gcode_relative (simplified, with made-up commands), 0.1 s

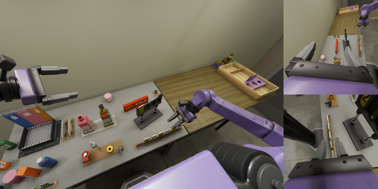R 312 -283 990, 0 66 -75, 100 1 1, 32. L 485 106 1280, 33 -84 -44, -90 -14 -41, 94. Base. Camera 121 -29 1556, 60 -24 -76, -37 -93 0

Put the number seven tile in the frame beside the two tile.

T1 G91 G1 X-0.2 Y-0.1 Z-0.9
